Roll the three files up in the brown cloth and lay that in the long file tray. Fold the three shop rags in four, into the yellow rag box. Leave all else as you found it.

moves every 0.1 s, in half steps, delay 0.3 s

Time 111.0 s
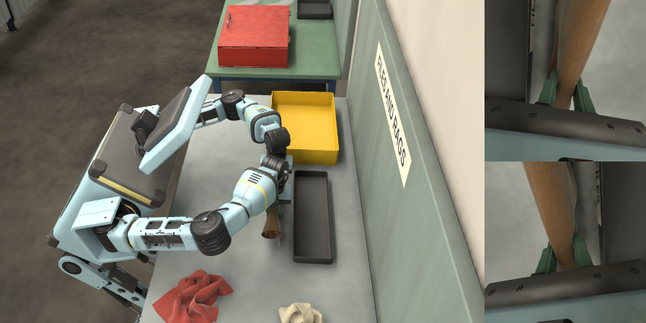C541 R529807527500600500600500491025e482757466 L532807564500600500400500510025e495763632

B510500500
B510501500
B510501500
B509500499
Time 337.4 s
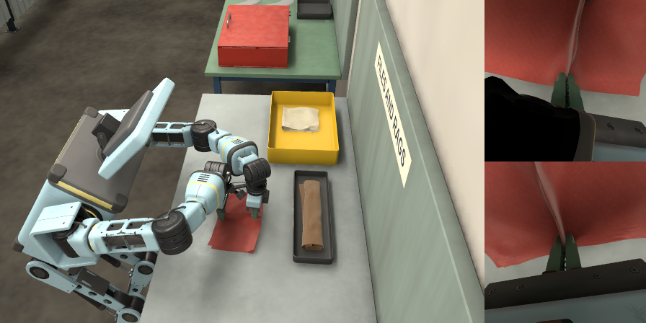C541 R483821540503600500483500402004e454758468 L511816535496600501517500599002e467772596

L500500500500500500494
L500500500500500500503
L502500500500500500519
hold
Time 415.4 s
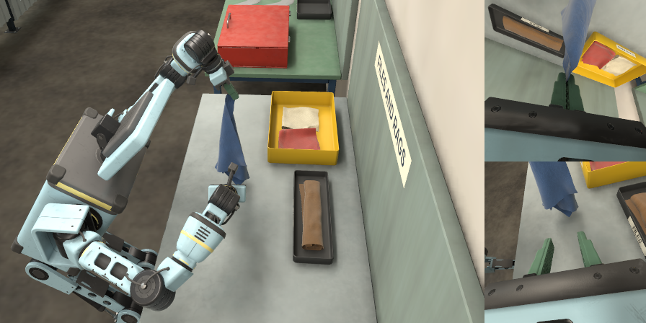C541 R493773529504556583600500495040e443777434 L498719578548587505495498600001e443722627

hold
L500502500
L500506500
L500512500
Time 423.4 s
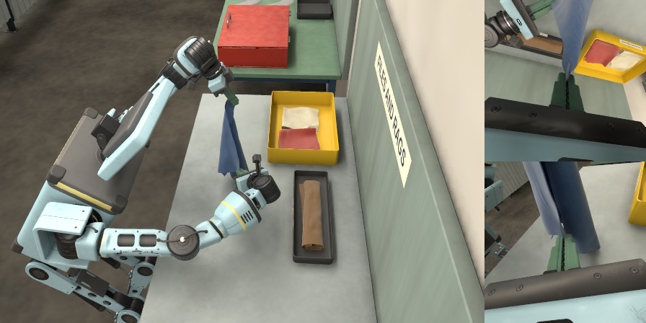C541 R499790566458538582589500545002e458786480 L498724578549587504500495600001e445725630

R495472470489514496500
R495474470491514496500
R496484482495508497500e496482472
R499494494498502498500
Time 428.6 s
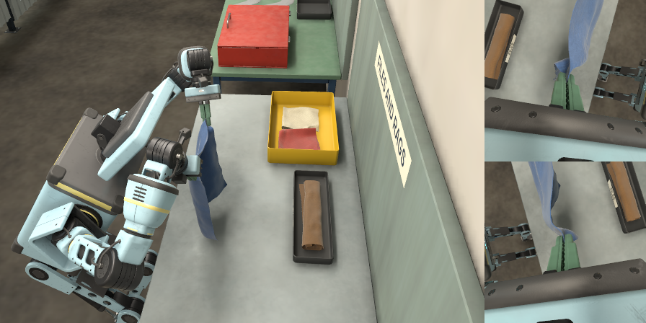C541 R467739505520584550598487483002e427745428 L473742570511584446401513500001e444744656

hold
hold
hold
hold
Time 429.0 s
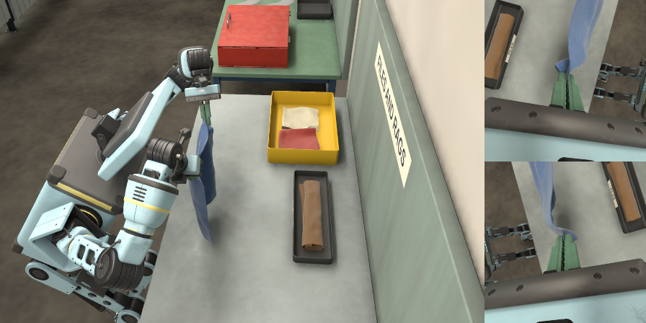C541 R467739505520584550598487483002e427745428 L473742570511584446401513500001e444744656

hold
hold
hold
hold
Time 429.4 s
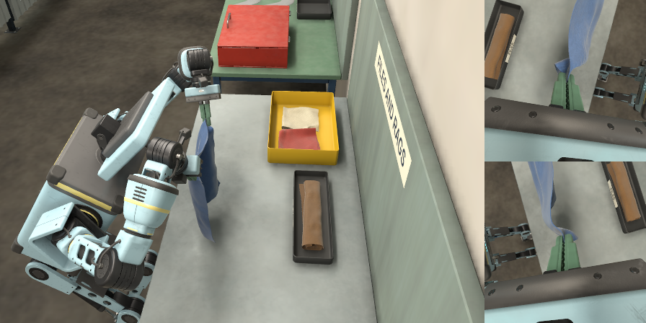C541 R467739505520584550598487483002e427745428 L473742570511584446401513500001e444744656

hold
hold
hold
hold
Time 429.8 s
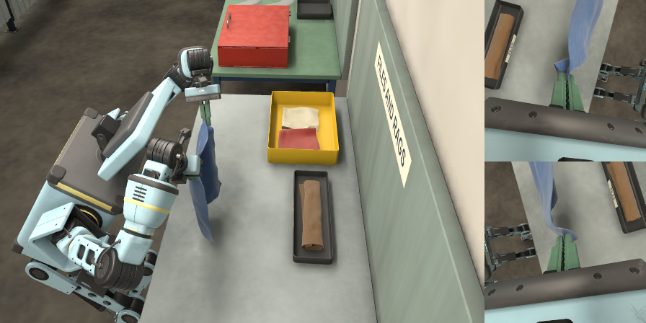C541 R467739505520584550598487483002e427745428 L473742570511584446401513500001e444744656

hold
hold
hold
hold
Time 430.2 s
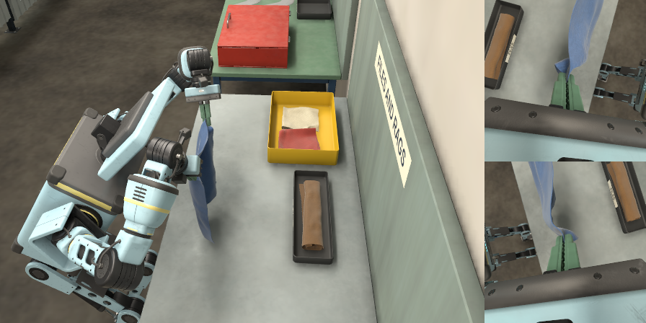C541 R467739505520584550598487483002e427745428 L473742570511584446401513500001e444744656

R510514498496500499500 L509512502504500499500
R518526496492502500500 L519526502508498498500
R523528495492502500500 L525530501510498498500
R525524494491502498500 L525526501509498496500
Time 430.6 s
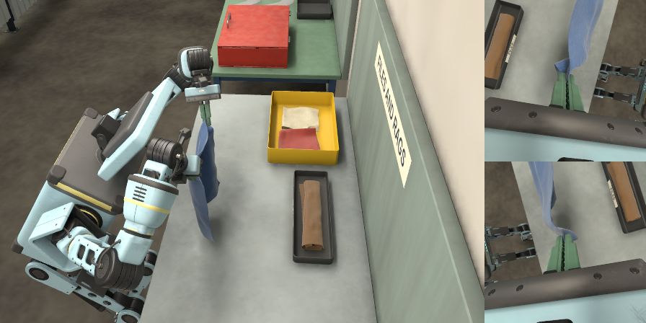C541 R467739505520584550598486483002e428745428 L473742570511584447401513500001e445744655

R527520494489502496500 L527520502509498494500
R530516495489502496500 L531514501511498494500
R534512495487502497500 L535512500513498493500
R537512492487502495500 L537512500513496493500
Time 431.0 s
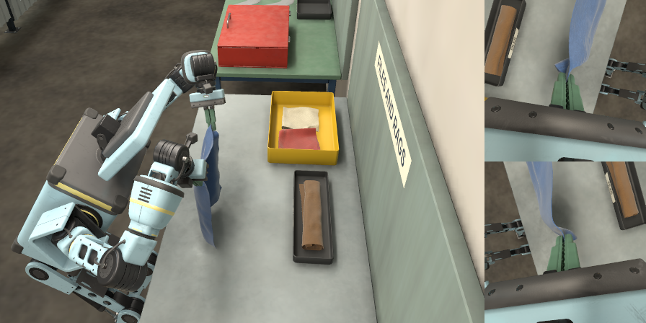C541 R473745504522587544597484483002e429746429 L478748570514587453401516500001e446745654

R539512493489504494500e507490515 L541514501511496494500e508490482
R542514495489504494500e508490517 L543516499511498494500e508492482
R550520493486502493500e515494521 L551520499513498493500e513496477
R559526491484502493500e520500524 L559526499515498493500e516500472
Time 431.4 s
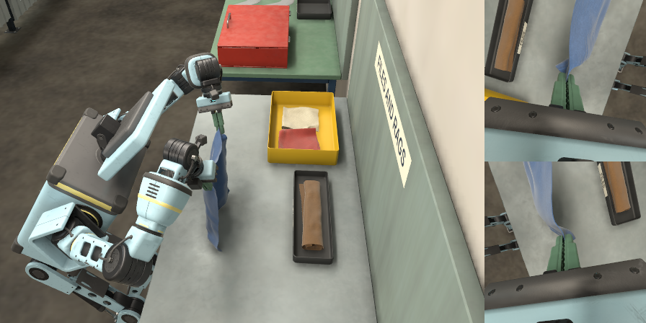C541 R480748502525590535597480483002e432745433 L486750570519590461402520500001e449744650

R562530493483502496500e520502526 L563532498515498493500e518502471
R560534493485502495500e520504526 L561534499514496491500e520504471
R556534494487502495500e517508521 L555534500512498491500e517506476
R552534493491502496500e516510517 L551536497509500494500e516510478
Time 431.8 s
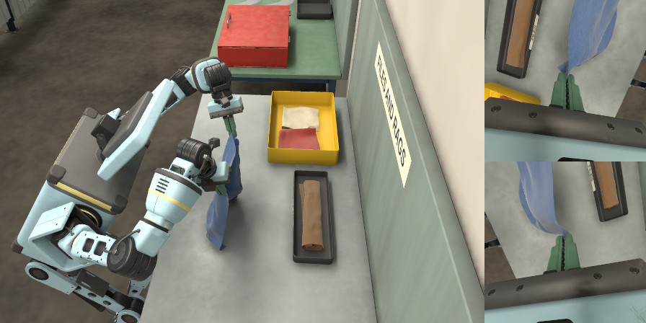C541 R492753500529593524595474484002e436745438 L498756570524593471403525501001e452744643

R548534494493500495500 L549536497507498496500e514510481
R544536494493500495500 L545536498507498496500
R540538495491502498500 L541536499507500494500
R536536496493502497500 L534536499507500496500
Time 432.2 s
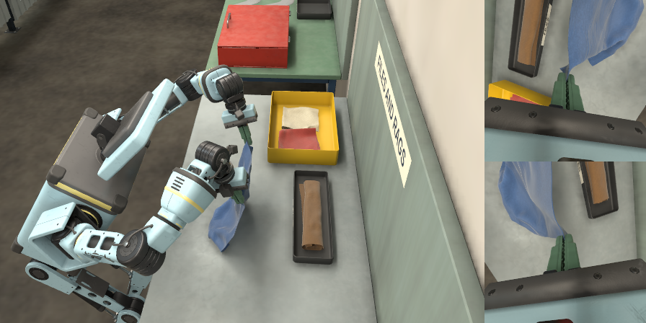C541 R504761499531594516595471486002e440747442 L510763569528594479405530503001e456745638

R520522500495500497500 L520522500
R506506499
L498498500500500498500
hold
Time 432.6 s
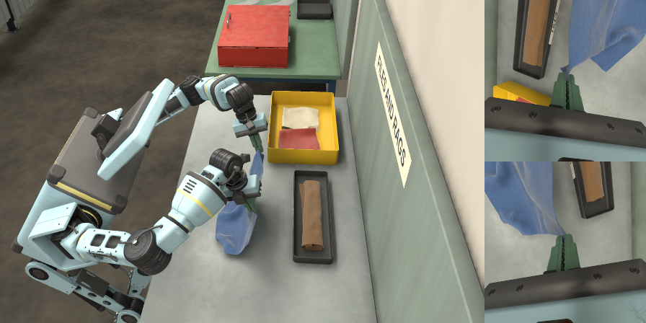C541 R512769498533594510594468487002e443749445 L519771569531594484405531504001e458748635

hold
hold
hold
L500498498
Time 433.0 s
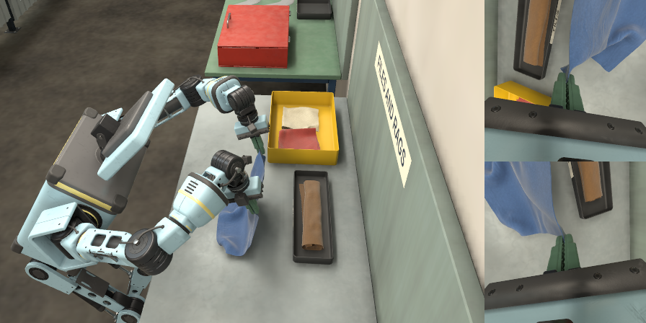C541 R513769498534594510594468487002e442749445 L519771569531594484405532504001e458748635

hold
hold
hold
hold
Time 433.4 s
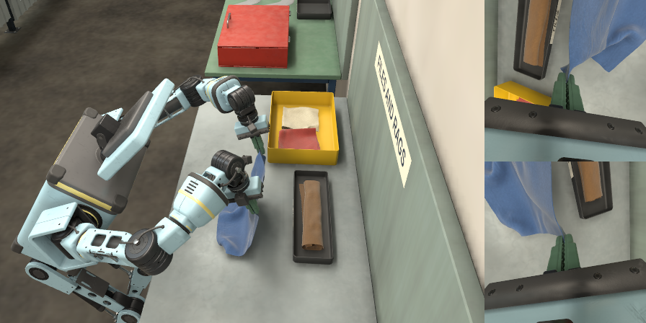C541 R513769498534594510594468487002e442749445 L519771569531594484405532504001e458748635

hold
hold
hold
R502482500501500496500 L502480500499500496500
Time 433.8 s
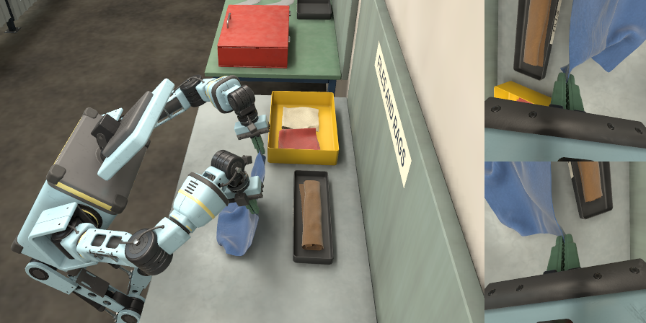C541 R513769498534594510594468487002e442749445 L519771569531594484405532504001e458748635

R502462500500502492500 L502462502500498490500
R502452500500502490500 L502454502499498488500
R502454500497502488500 L502456502500498490500
R504456499497502488500 L504456501500498490500
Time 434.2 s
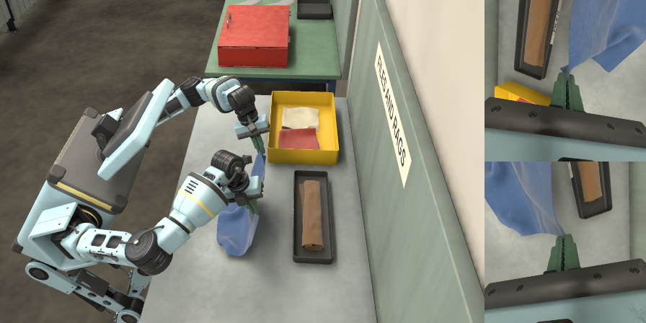C541 R513766498536593510593466487002e442748445 L519768569533593484406534504001e457746635

R504456499500500490500 L504456501499498488500e489476496
R504456499500500490500e489476506 L506454501497498488500e487476499
R506454499499502488500 L508454498497498488500
R510454500499502486500 L510454500499498488500
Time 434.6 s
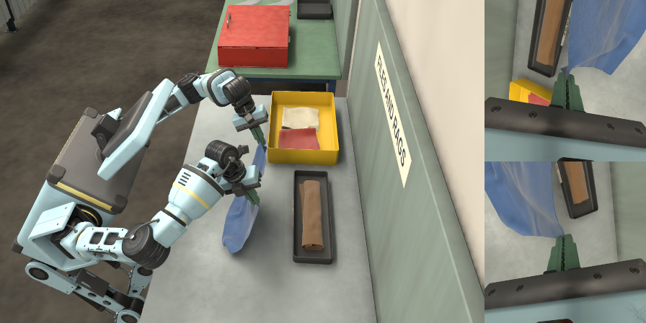C541 R514756497543590508590458486002e441744446 L520759569541590484409542502001e456742634

R516456499499502486500 L514456499499498488500
R518456498499502488500 L516456499499498488500
R516458499500502490500 L516458500499498488500
R510474498498502492500 L511472502
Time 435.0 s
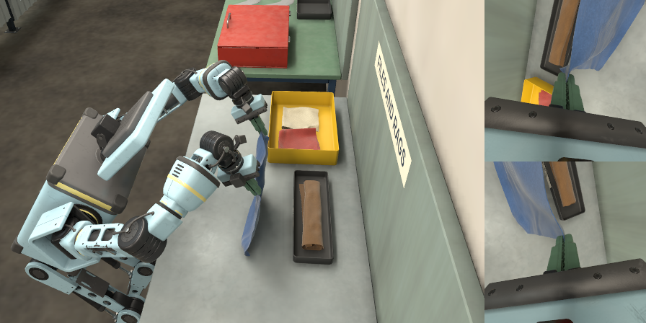C541 R515746497551586507585450486002e439739448 L522748569549586484413550500001e454738632

R504492499499500496500 L504492499499500496500
hold
R500500500
hold
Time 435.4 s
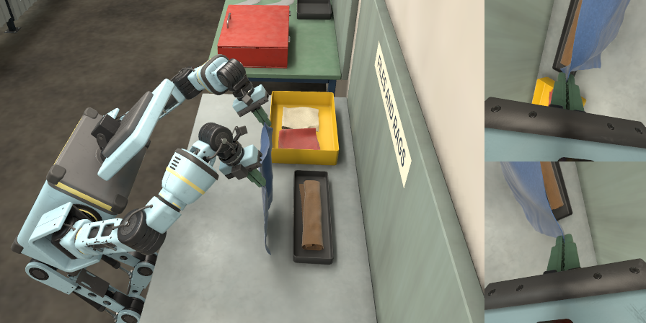C541 R518739497557582506582445485002e439737451 L524741569555582484417555499001e453736630

hold
hold
R500500502
hold
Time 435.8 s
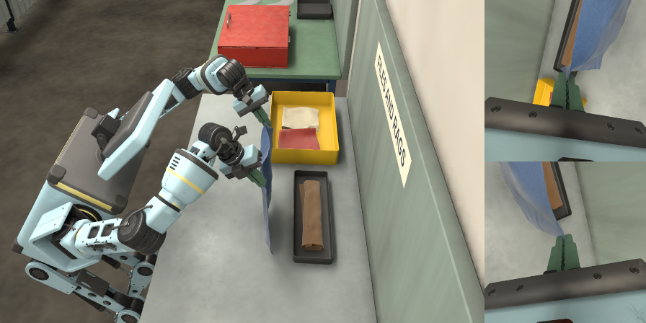C541 R518739497557582506582444485002e439737451 L524741569555582483417556499001e453736630

hold
hold
hold
hold
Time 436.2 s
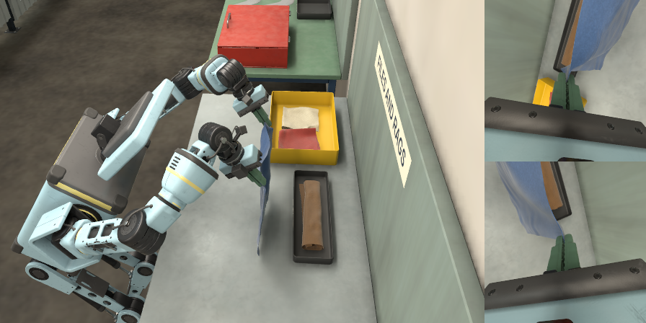C541 R518739497557582506582445485002e439737451 L524741569555582483417556499001e453736630

hold
hold
hold
hold
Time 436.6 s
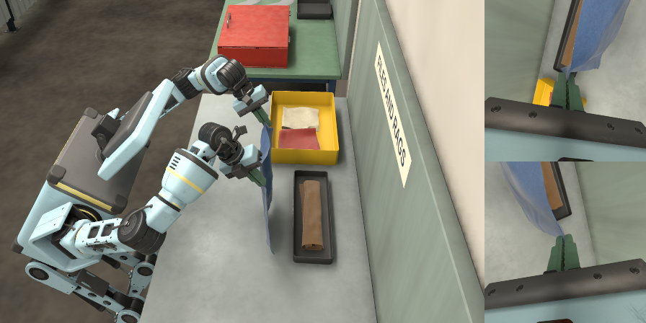C541 R518739497557582506582445485002e439737451 L524741569555582483417556499001e453736630

hold
hold
hold
hold
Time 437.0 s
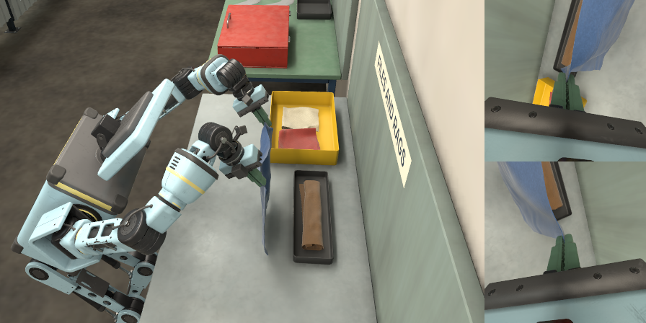C541 R518739497557582506582445485002e439737451 L524741569555582483417556499001e453736630

hold
hold
hold
hold
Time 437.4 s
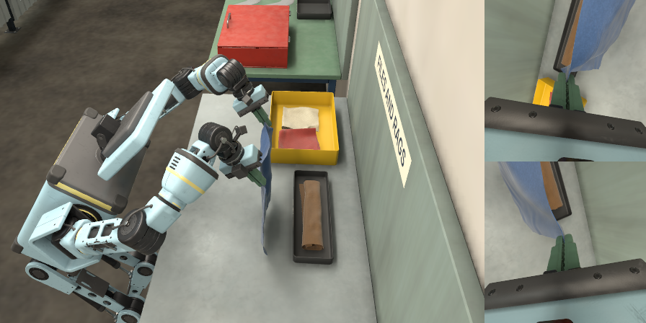C541 R518739497557582506582445485002e439737451 L524741569555582483417556499001e453736630

hold
hold
hold
hold
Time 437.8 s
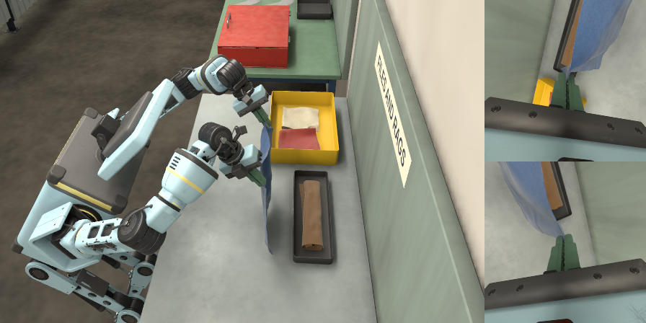C541 R518739497557582506582445485002e439737451 L524741569555582483417556499001e453736630

hold
hold
hold
hold
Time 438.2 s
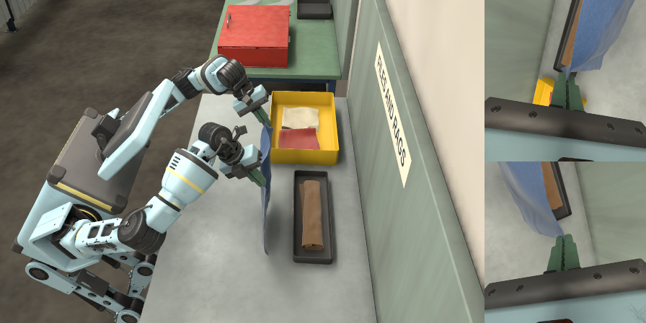C541 R518739497557582506582445485002e439737451 L524741569555582483417556499001e453736630

hold
hold
hold
hold
